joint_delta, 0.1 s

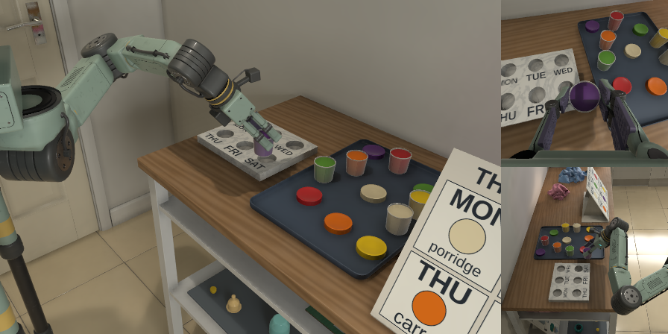R joints -64 97 66 136 -73 -92 104, 686 -16 126, 64 4 -77, 8 -100 1, 47. Torso joints 617. Base. Camera 293 -852 629, 33 77 -54, 92 -40 0

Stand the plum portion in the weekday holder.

R442491501489512482505495 B500500500
